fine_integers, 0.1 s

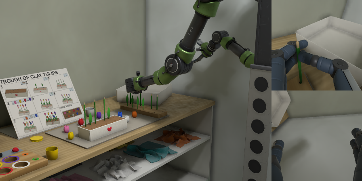R 572 -254 332, 99 -7 -12, 12 0 99, 126, tips 0 -75 146, 12 74 147, -12 74 147. L 716 96 128, 86 -43 -27, -45 -89 -1, 0, tips 0 -21 124, 12 -25 148, -12 -27 148. Base. Camera -872 1472 611, 73 -64 -23, -66 -75 0
57180,-25372,33194,13288,12451,10980,12610,0,-7490,14557,1151,7371,14671,-1151,7370,14671,71624,9583,12767,22467,-5411,17081,0,0,-2135,12353,1151,-2533,14780,-1151,-2741,14815,0,0,0

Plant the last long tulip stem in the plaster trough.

57178,-25356,33197,13294,12448,10987,12610,0,-7483,14560,1151,7360,14675,-1152,7360,14675,71445,9700,12984,22298,-5327,17216,0,0,-2370,12192,1152,-2039,14767,-1151,-2229,14722,-11,17,0
